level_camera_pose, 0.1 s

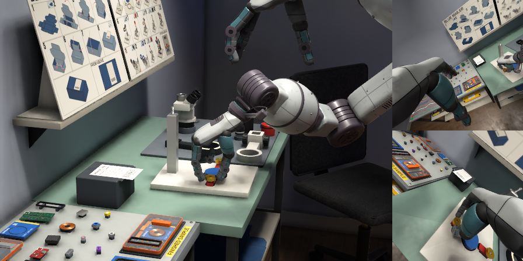R 46 614 1598, -1 100 0, -100 -1 -3, 15, tips 20 33 153, 24 82 156, 8 55 88. L 151 236 1269, 0 100 0, 98 0 -22, 119, tips 22 14 152, 30 -130 154, 6 -130 154. Base. Camera 662, 0 30 96, 100 -1 0
R511653649499600500400499497015t500500500i500500500m500500500 L538559567500600500598500478119t500500500i500500500m500500500 B500500500

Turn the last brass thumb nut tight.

R511653649499600500400499497010t487505500i513496500
